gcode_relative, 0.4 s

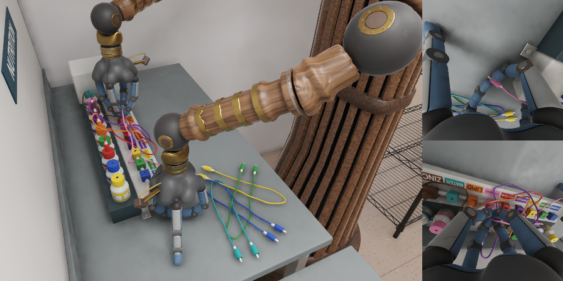R 667 -256 984, 6 12 -99, 56 82 14, 0, tips 0 -12 179, 7 0 178, -1 7 181, -11 0 179. L 653 120 862, 1 0 -100, 88 -47 0, 7, tips 0 13 161, 134 0 168, 1 -13 161, -135 0 166. Base. Camera 861 628 1562, -40 -67 -63, -86 51 1

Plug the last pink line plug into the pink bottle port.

T1 G91 G1 X-0.2 Y0.0 Z-7.1
T2 G91 G1 X-0.3 Y-0.1 Z0.2 A0.0 B0.0 C0.0 S0.0
